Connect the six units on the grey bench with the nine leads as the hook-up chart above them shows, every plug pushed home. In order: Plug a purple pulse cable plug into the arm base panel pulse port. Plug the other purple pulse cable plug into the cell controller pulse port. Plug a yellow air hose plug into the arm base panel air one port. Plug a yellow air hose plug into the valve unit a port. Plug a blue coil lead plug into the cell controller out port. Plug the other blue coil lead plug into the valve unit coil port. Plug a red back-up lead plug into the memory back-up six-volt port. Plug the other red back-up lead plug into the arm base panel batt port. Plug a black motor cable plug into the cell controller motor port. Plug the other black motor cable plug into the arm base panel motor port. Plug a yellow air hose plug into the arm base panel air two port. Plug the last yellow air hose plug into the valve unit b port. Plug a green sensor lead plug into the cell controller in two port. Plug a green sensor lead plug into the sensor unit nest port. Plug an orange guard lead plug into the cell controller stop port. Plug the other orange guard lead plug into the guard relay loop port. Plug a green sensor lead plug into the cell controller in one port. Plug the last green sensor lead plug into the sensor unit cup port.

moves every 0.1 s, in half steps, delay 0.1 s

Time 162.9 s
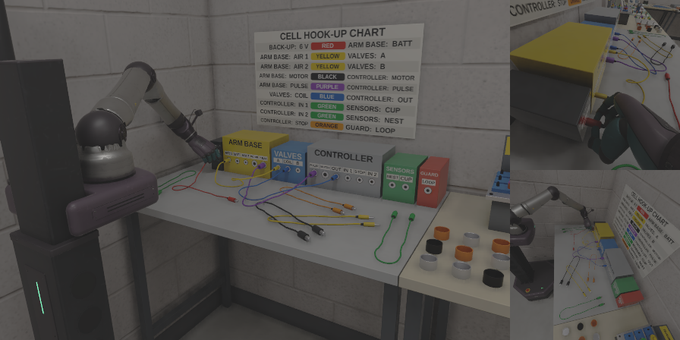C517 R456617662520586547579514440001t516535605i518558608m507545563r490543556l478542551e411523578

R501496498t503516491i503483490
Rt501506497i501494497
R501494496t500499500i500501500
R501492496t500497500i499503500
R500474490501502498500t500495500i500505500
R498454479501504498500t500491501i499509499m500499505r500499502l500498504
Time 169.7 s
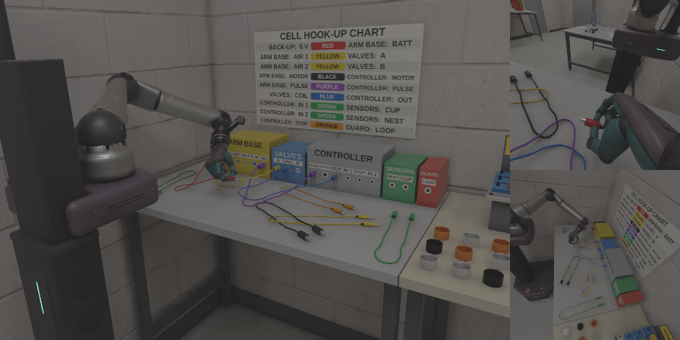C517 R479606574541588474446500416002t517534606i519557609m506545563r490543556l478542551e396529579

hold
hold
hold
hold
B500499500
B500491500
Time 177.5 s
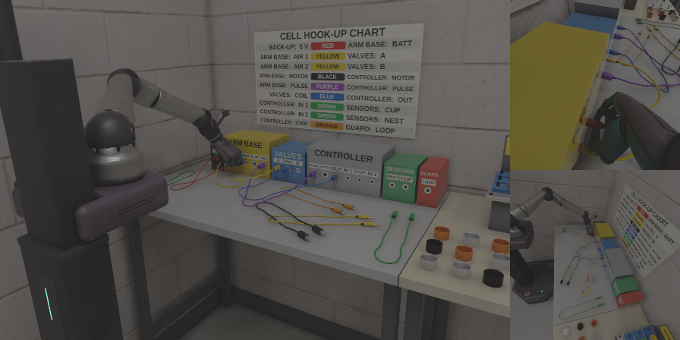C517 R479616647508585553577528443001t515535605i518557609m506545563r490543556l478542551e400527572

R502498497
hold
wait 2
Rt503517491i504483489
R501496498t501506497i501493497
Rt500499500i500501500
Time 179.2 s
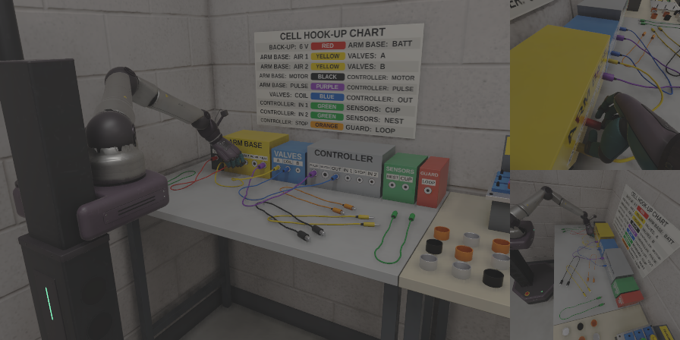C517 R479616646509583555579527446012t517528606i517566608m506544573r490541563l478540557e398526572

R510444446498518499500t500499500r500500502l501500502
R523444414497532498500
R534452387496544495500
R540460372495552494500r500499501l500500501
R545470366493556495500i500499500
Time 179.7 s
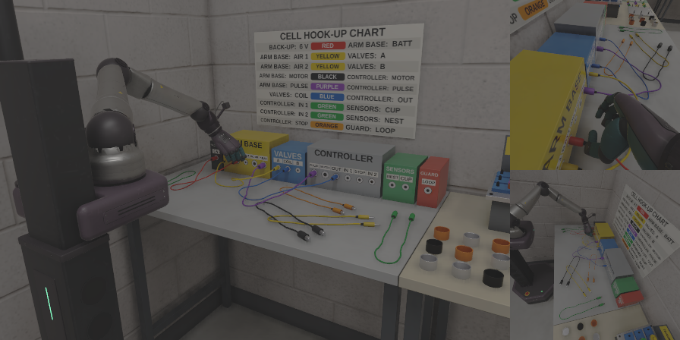C517 R483606630521584550567525430014t517527606i517567608m506544574r490541565l479539559e393519568

R548478361493558495500
R549486359492556497500e492508502
R549492359492556497500e499512504
R548498361492556497500
R549500359492556497500
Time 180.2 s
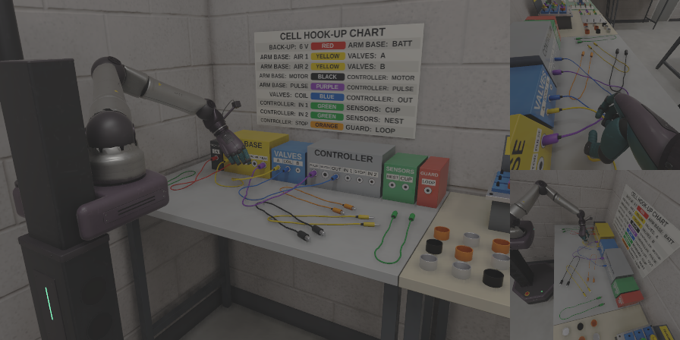C517 R493603603539585535536520409013t517527606i517567608m506544574r490540566l478539559e392519568

R549500359491556499500
R549500359491556499500
R551498360491556499500
R550498362492556502500
R551498360492556502500
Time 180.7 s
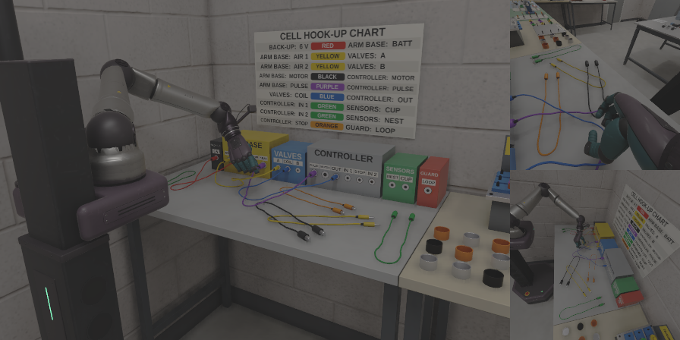C517 R504603575549586513500514401013t517527606i517567608m506544574r490540566l478539559e399521570

R551498360492556502500
R553500361492556502500
R553500361493556503500
R554500360492556504500
R554500360492556504500
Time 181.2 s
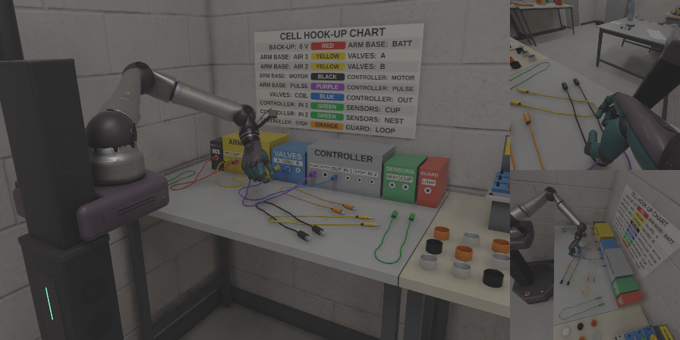C517 R514603547548587489463509408013t517527606i517567608m506544574r490540566l478539559e416524573

R554506360492556504500
R554516362494558505500
R553532364494558505500
R553546368495556507500
R548560375497554505500
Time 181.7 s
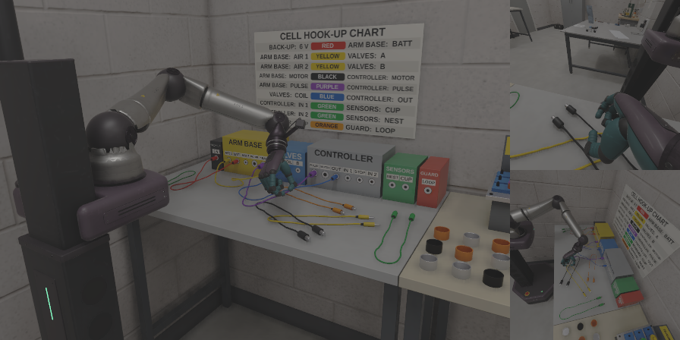C517 R524607520536587468430503429013t517527606i517567608m506544574r490540566l478539559e442531570

R544568384497550505500
R532572412498538503500
R520566443498526503500
R509546472
hold
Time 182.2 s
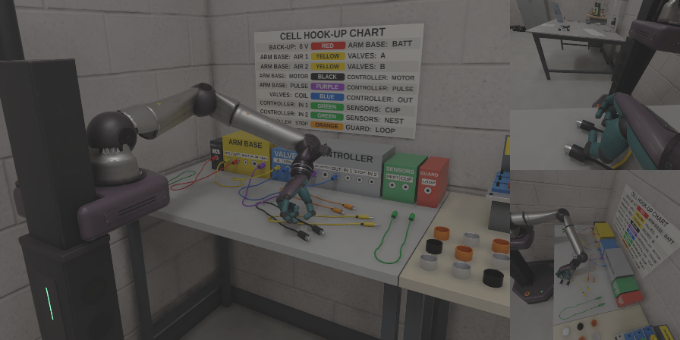C517 R530620503525587458414500449013t517527606i517567608m506544574r490540566l479539559e462542562

hold
R498502499
hold
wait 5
R497498501
hold
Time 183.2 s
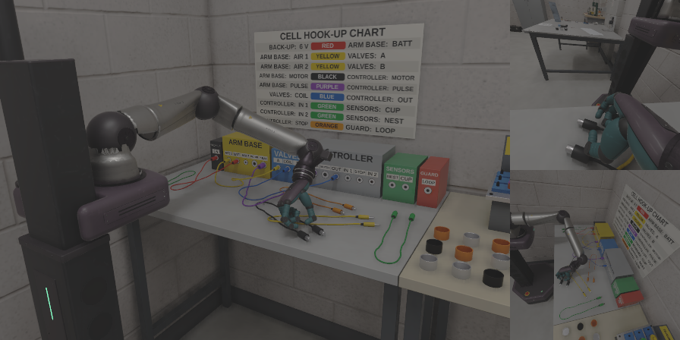C517 R530621503524587458414500449013t517527606i517567608m506544574r490540566l478539559e463543562

hold
hold
hold
R496514492
R491526489500498500500t500505500i500495500
R491538489
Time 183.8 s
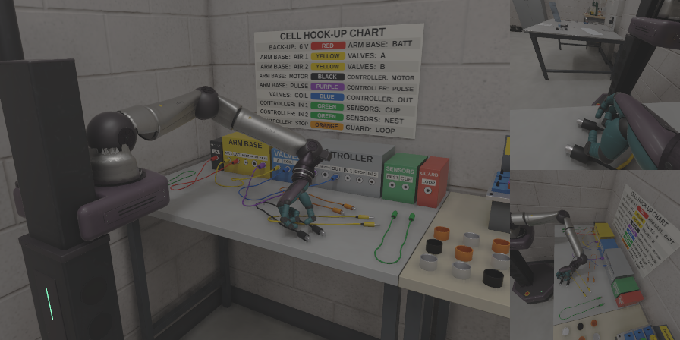C517 R530623502525587458414500449012t517528606i517566608m506544574r490540566l478539559e463543562

R493536493i501495500
R496526495t500502500i501495500
Ri501495500
Rt500499500i500498499
R498504499t500503498i500496497m500500498r500501498l500500498
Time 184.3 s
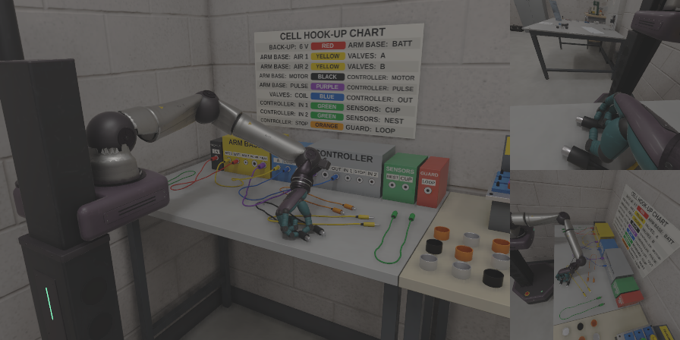C517 R529627502525587458414500448007t517530606i518560608m507544574r490540566l478539559e463546562

Rt501506497i501494496m500500497r500500497l501500497
R500504500m500500497
Rt500507497i501491497m500500497r500500497l501501498
Rm500500497r500500497l501500498
Rm500500497l500500498
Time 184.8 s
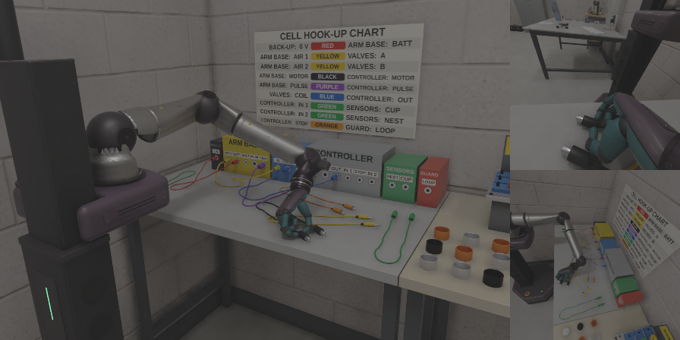C517 R529628502525587458414500448005t518532606i518561608m507544570r490540562l479540556e463546562

Rm500500497r500500497l500500498
hold
Ri502491496m500500497r500501497l500501498
R498490499t501511495i503487493m500500497
R498468499501498498500t501517491i504482489l500501498
R500442507501488498500i503481488m500501498r499501499e473468515
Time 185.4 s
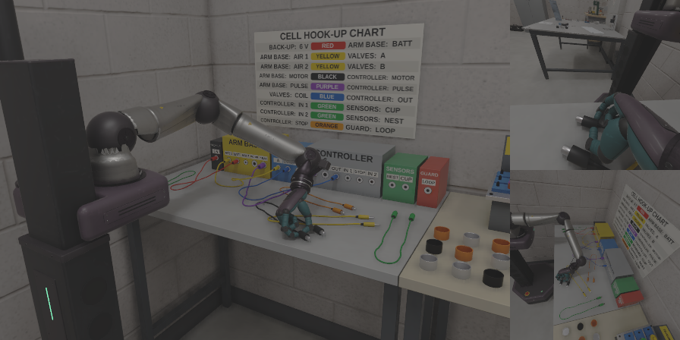C517 R529627502525587458415500448005t518532606i519561608m507544565r490541558l479541552e463545562

R504418522501472498500t501514493i502484491m500501498r499501498
R508406542504452498500t501510496i502488494m500501498l500501499
R512402560504434498500t501508496i502489494r500501499
R515410574505424496500r500502499
R520428587504418498500i502489494
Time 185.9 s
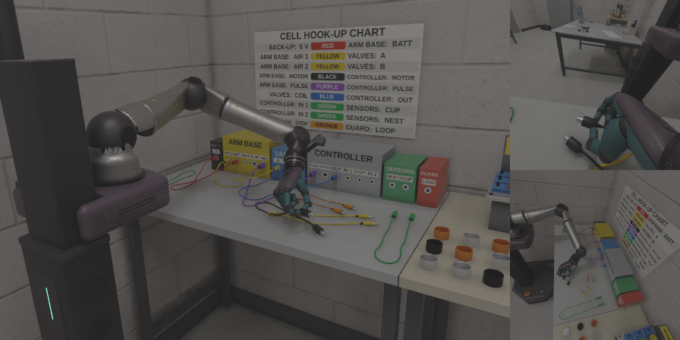C517 R531610510538588471435502424006t518532606i518561609m507545562r490542556l478542551e449533568

R524450599504416498500t501510495i503487493
R528470610506416499500t501508496i502489494
R531484619506416499500
R534492623506416499500
R534496623506416499500t501510495i503488493
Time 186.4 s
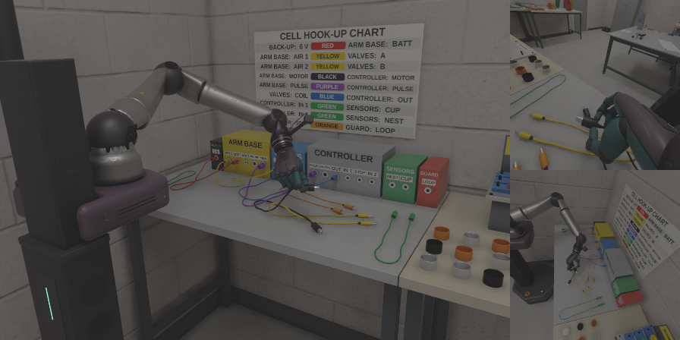C517 R537603533547588499487506401006t518532606i518560609m507545562r490543556l478542551e434523570

R535498624507416500500t501512494i503486492
R537500626507416500500t501514493i503484491
R538502624508416503500t502516492i502482489
R539508622506416502500t502518490i503481487
R538520617507416505500t503519490i504480487
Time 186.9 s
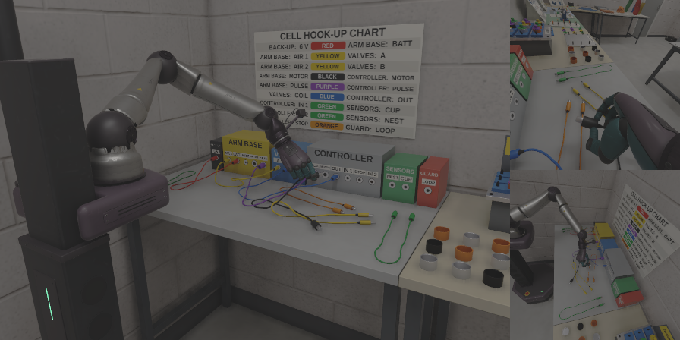C517 R544604559538588527542510410006t517532607i518560609m507545562r490543556l478542551e433514567

R537536611505418503500
R536554603505422503500
R534558587505436503500
R532552569504456501500
R524536546504476501500
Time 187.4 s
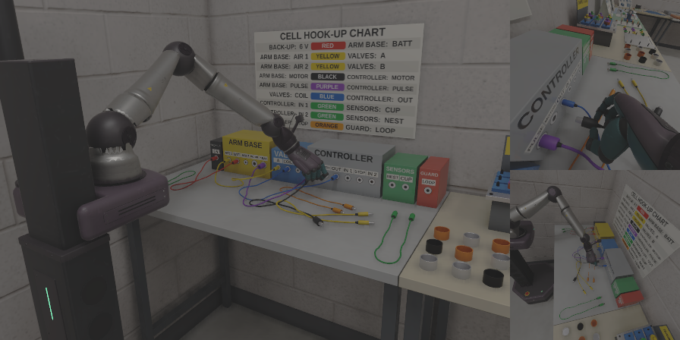C517 R550613580518588543579513440006t517532607i519560609m507545562r490543556l478542551e449510559

R514522525
hold
Rt502516492i503483490
Rt501511495i502487493l500500499
Rt501509496i502489494
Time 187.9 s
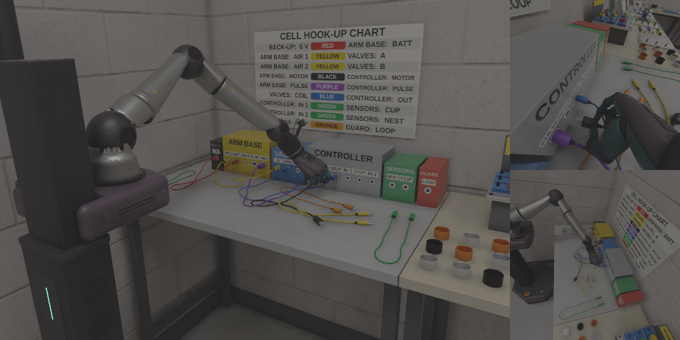C517 R552616583516588545582514444006t517532607i518560609m507545562r490543556l478542551e453512558

hold
hold
hold
hold
R509498511499506502500
R518498523499510502500
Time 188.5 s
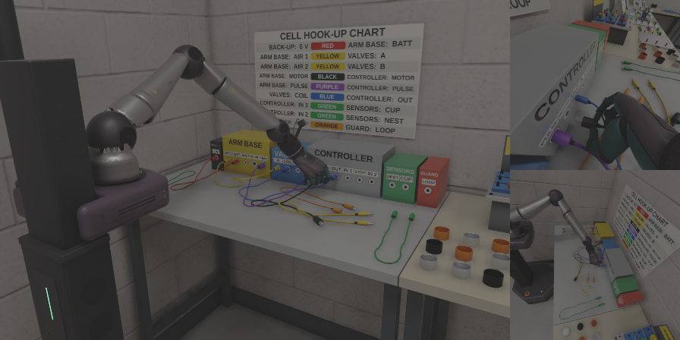C517 R552616583516588545581514444006t517532607i519560609m507545562r490543556l478542550e453513559

R521498526497510501500
R515498520
R510498510t502511495i502487493l501500501
R507498507
R505498506t501509496i501489494
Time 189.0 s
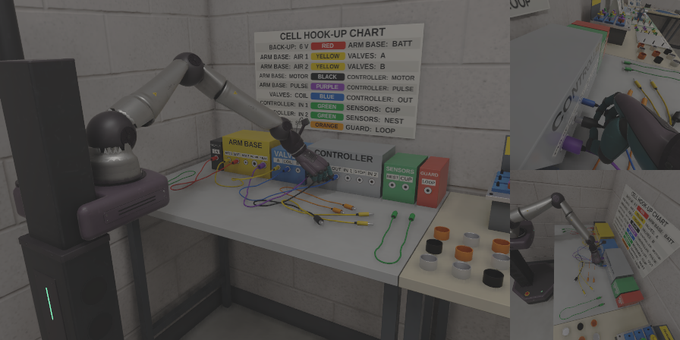C517 R555616587517589543579514440006t517532607i519560609m507545562r490543556l478542550e452518562

R505498506
R504498505
R502498504
R502498504t501511495i502488493
Rt502513494i503486492
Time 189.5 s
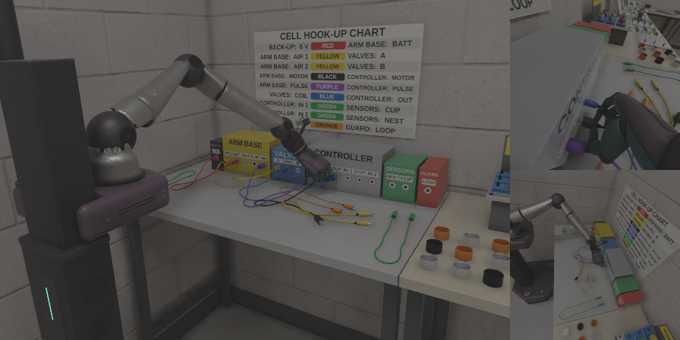C517 R556616588518589543579514440006t517532607i518560609m507545562r490544556l478542551e452519562

Rt502514493i503484491
Rt503516491i504483489
Rt502518490i503481488
Rt502520489i502479486
R501500503
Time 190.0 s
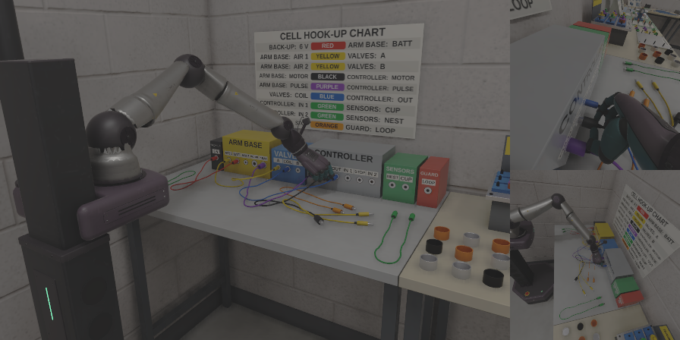C517 R556616588518589543579514440006t516532607i518560609m507545562r490544556l478542551e452519562

R503498507
R504498512
R506496516
hold
R502498508
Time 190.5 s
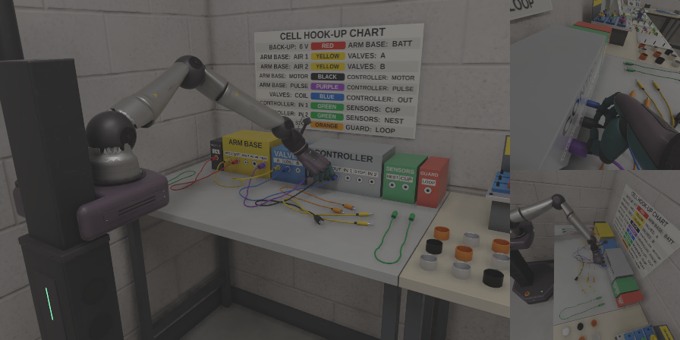C517 R557616589518589543578514439005t516532606i518560609m507545562r490544556l478542551e453520562

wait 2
R498498506t502510495i502489494
R499498504t500499500i500499500
R498496503t500498500i500502500
Rt500495500i500504500
R494496498503496499500t500495501i500505499
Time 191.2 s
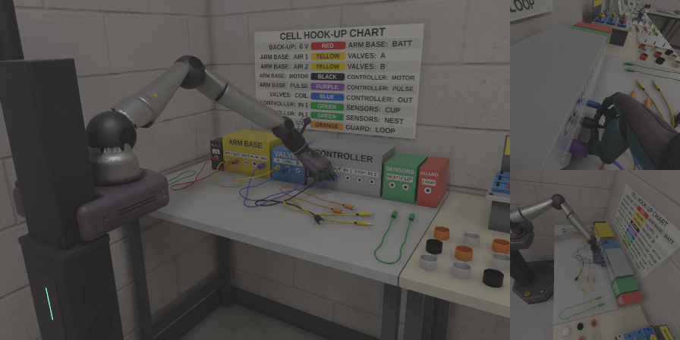C517 R557615590518589543579514440008t515531606i518562609m507545562r490544556l478542551e452519562

R491498492504494498500
R490504483505492496500t500497500
R488508479505492496500t502505499i500494499m500499512r500497510l501497509
R490508483t502505499i500494499
hold
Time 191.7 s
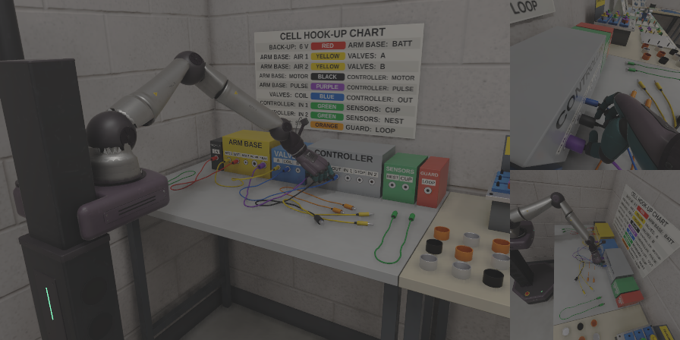C517 R555616588517587546581514444008t517530606i518561608m507543571r490541563l479539557e453516560

R498502496t500503500i500497500
Rt500502500i500501500
R500500500t500502500i500501500
Rt500503500
Rt500504500
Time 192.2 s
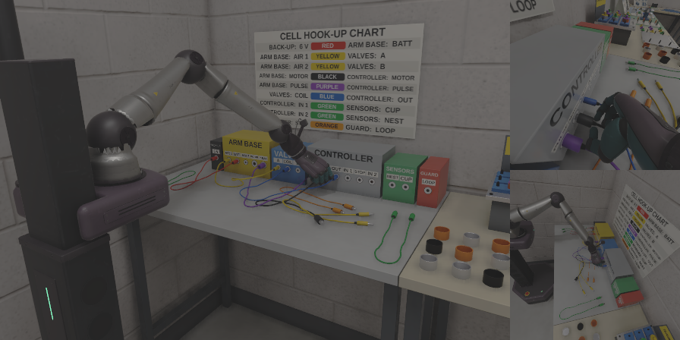C517 R555617587517587547582514444004t518533607i518561608m507544574r490541566l479539560e453516560

R502498501t500504500
R502498504501502498500t500500499i500499499
R503498507501504498500t501503497i501494497m500500498r500500499l500500499
R503496509t502508495i502490495m500500497r500500497l500500497
R504496512500504500500t502513493i503486493m500500497
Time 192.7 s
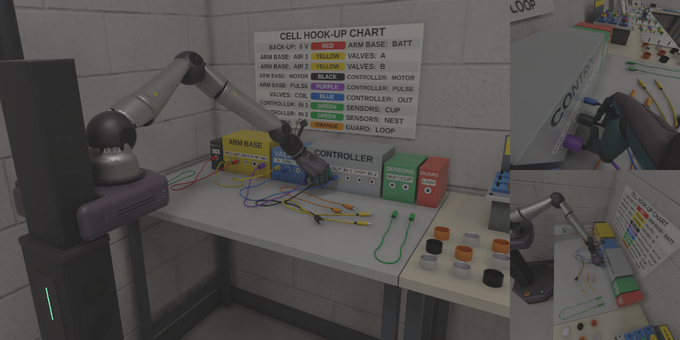C517 R555617588518587546581514443003t517535606i518561608m507544573r490541565l479539559e453517561

R506496516m500500497r500500497
R507494517502504501500m500500497r500500497l501501497
R504490522t502510495m500500497
Ri500488493m500500497r500500497
R503492524m500500497r500501497l500500498
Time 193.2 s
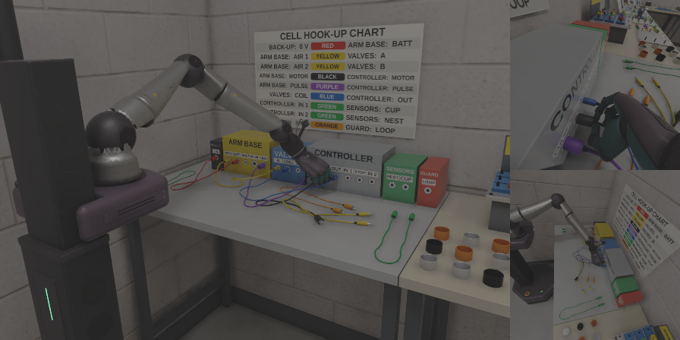C517 R555617588519587545579514440000t516540604i519558607m507544568r490541560l479540554e452519562

R504496522i502487493m500500497l500500498
R506496519t503509496m500500497r500501497l500500498
R510496517
R509490511i503487493m500501498r500501498l500501499
R509486508501496498500
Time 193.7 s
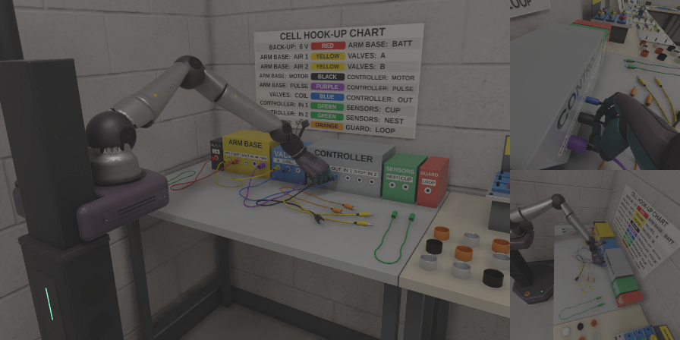C517 R556618589519587546579515440000t517541603i518557607m507545564r490542557l479540552e452520562

R505486506501492498500
R503490502501490498500
R503490502502490497500t503509496i503487492m500500499r499501499l500501499
R503492502
hold
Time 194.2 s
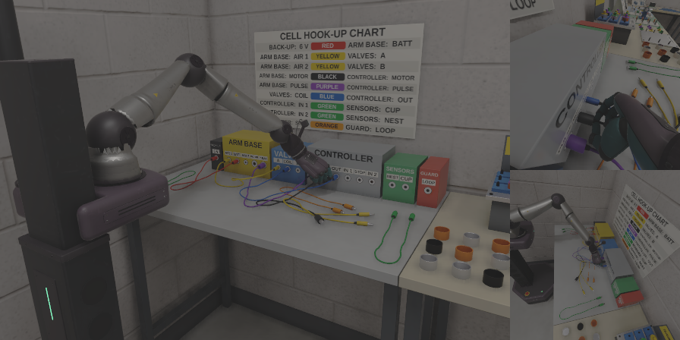C517 R556618589518587546581514443000t517541604i518557608m507545563r490543556l478542551e453518561

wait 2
Rt502510495i503487492
R503490502t502506497i502491494m500499503r500499502l500499501
Rt501498501i501499498m500499506r500499504l501498505
Rt501492503i500504500m500497509r501498508l501499506
Rt500492503i499505500m499499507r500499505l501498507
Rt500492503i499505500m499500507
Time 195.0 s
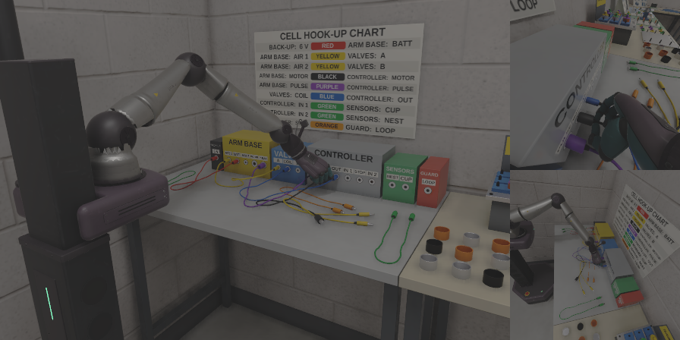C517 R556617589518587547581514444000t517537605i519559608m507543569r490541561l478540556e454517560

Rt501494502r500500502
Rt502495502l500500501
R499500497t501500500r500500502
Ri500501500r500500502
R498496496
R497476491500504500500t500501500
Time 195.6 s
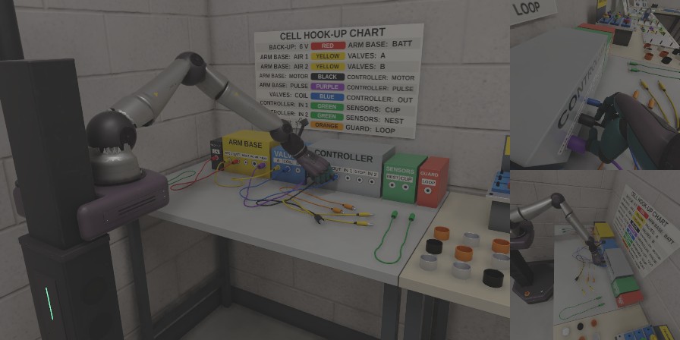C517 R556616589518586547582514444006t518532607i518562608m506543574r490541565l478539559e453517560

R494454481500510500500t500496500i499506500
R489438463498530499500i499504500
R484436445498552499500
R480446427497572498500
R478458416495584497500
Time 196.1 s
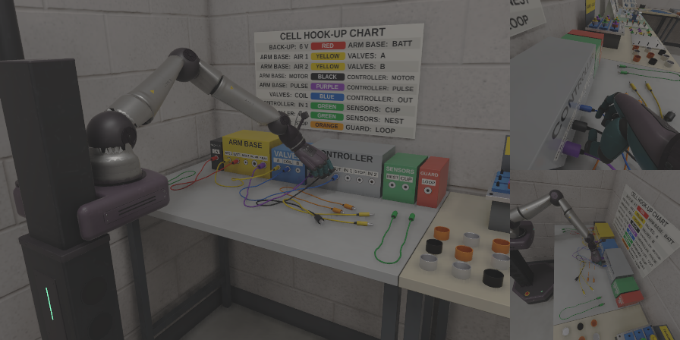C517 R555608583526587543571513431012t518528607i517567608m506544575r490541566l478539559e444516564

R477472406493590495500
R478484402492592497500
R480492399492592497500
R481496397493592500500
R481498397493592500500
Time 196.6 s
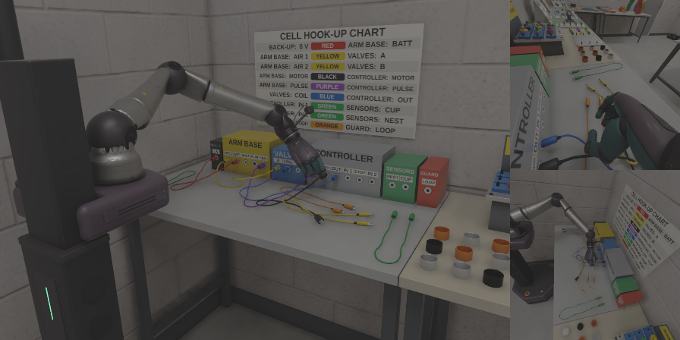C517 R551603564546587517520509402012t518528607i517567608m506544575r490541566l478539559e438527571

R483500395493592500500
R483506398492592502500
R486512400493590503500
R486526408495590504500
R489540414495590504500
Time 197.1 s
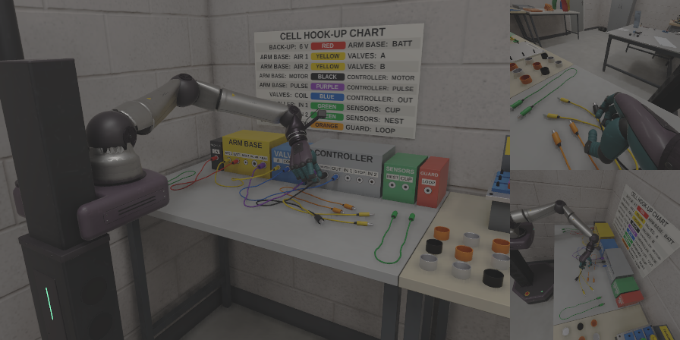C517 R548604543546587484460505409012t518528607i517567608m506544575r490541566l478539559e451536568

R492560424494590505500
R494574435495584507500
R496580453497566505500
R496572468498544503500
R497550483
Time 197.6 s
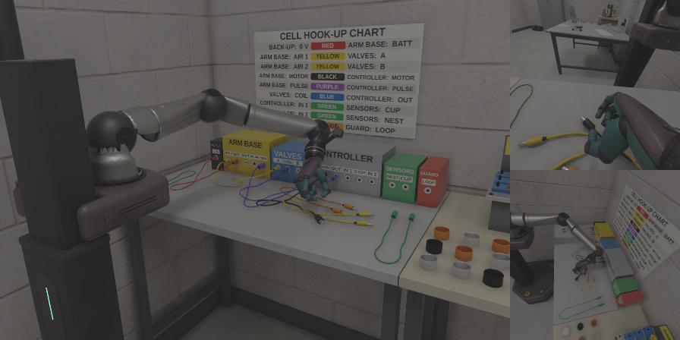C517 R546616530528587460417500444012t518528607i517567608m506544575r490541566l478539559e471548556

hold
R498510496
R498502499
hold
hold
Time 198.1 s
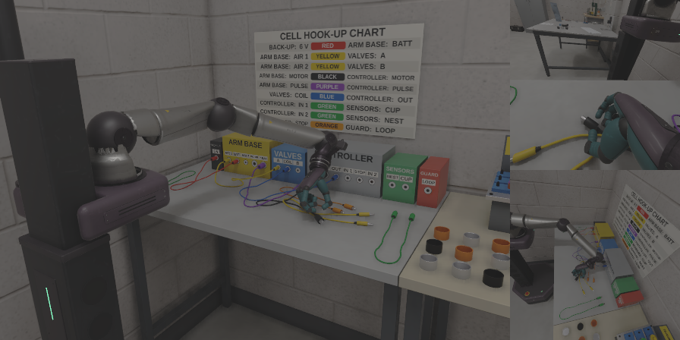C517 R546621528525587458414500449012t518528607i517567608m506544575r490541566l478539559e473551554

hold
R496510492500512500500
R493522485500522500500e510562485
R487530484500522500500e504572491
R480530486500514500500t500505500i501495500e487564505
R475522495e480532515
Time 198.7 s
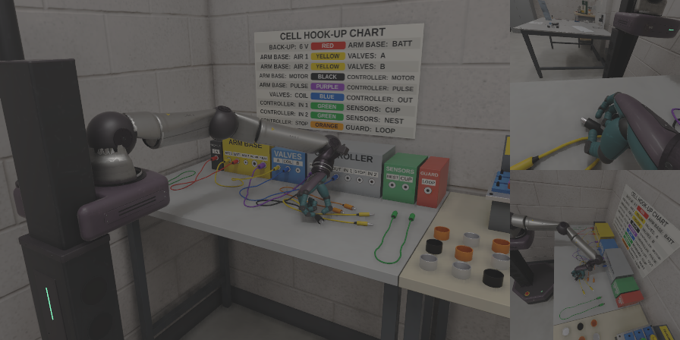C517 R544625526520587455409499458011t518529607i517566608m506544575r490541566l478539559e474559553

R473518493i501495500e477516518
R480512494t499501500i500495500
Rt500499499i500498499m500500499
Rt500503497i501495497m500500497r500500498l501500498
R497504498t500507496i501493496r500500497
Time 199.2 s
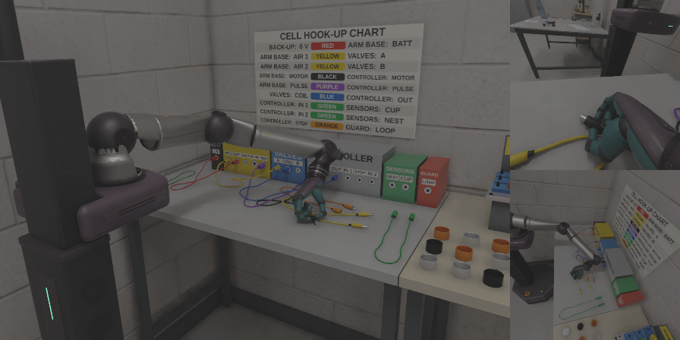C517 R541628525520587455409500459007t518530606i518561607m506543574r490541565l478539559e471561556

Rt500506498i501494498m500500497l501501497
Rt500504499i501495498m500500497r500500497
Rt500505499i501494498m500500497r500500497l501500498
Rt500506498i501493497m500500497l500500498
Rt500507497i501492497m500500497r500500497l500500498
Rm500500497l500500498
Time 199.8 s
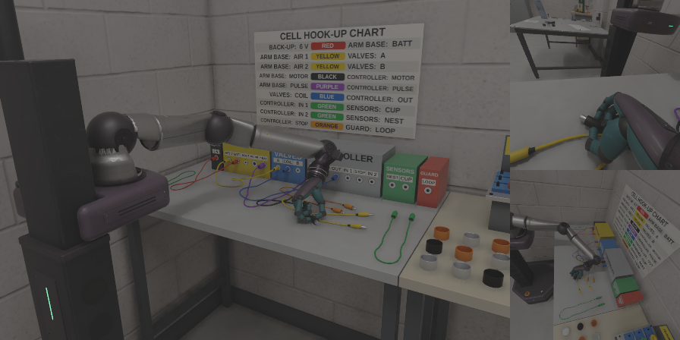C517 R541628525520587455409500459006t518532606i518561608m506544568r490541560l479540555e471561556

R498502499t500507497m500500497r500501497l500501498
Rm500500497l500501498
Ri502491496l500501498
R498494499t500511495i502488494m500501498r499501499l500501499
R497474498t501517492i503483491
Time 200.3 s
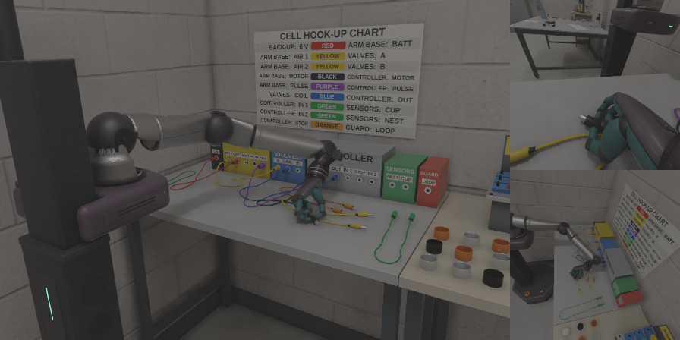C517 R541628526520587455409500459006t518532606i518561608m506544564r490542557l478541552e471561556

R483450496502496501500t502518490i504482489r500501499
R456436489500490500500t502514493i503485492r500501499l500501499
R421434487499482502500t501510496i501490495m500501499r500501498
R394440487499478502500r500501499e368462581
R377448495498474503500t501512494i502488493
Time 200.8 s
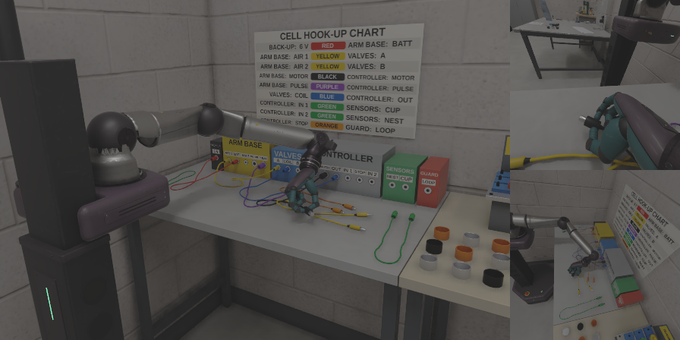C517 R532617524523588457412499452006t518532606i518561609m506545562r490543555l478542551e458554565

R369458509498472503500t502514493i503486492
R368468525497470505500t501516492i503484491
R369476541497470505500t502517491i503483489e335482541
R374482551497472505500t502519489i502481487
R377486561497472505500t503519489
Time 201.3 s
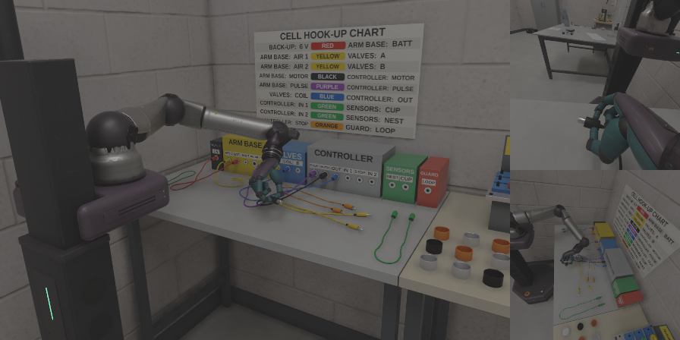C517 R507611529529588461424497436006t517532606i520561609m506546562r490543556l478542551e426548576

R383488570497472505500
R389488579497470505500i503481488e360486495
R400488588496470502500t502515492i503485491e370490487
R411488599496472502500t502510495i502489494e389494484
R423486607498472503500t501509496i501490495e412492483
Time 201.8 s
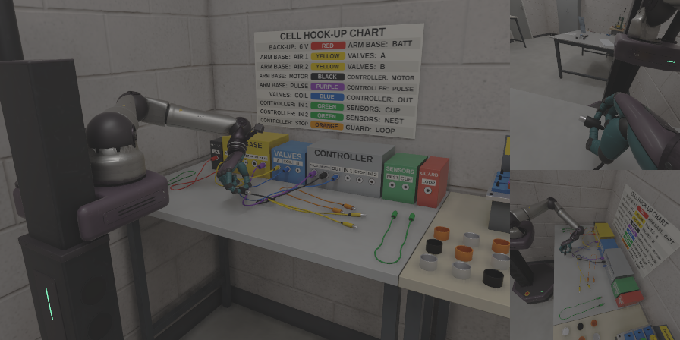C517 R486609546535587466438494422006t518532607i518561609m506546562r490543556l478542551e399546575

R433486614498472503500
R442484618498472503500
R452482622496470502500
R472482617495466504500
R515482598495460504500
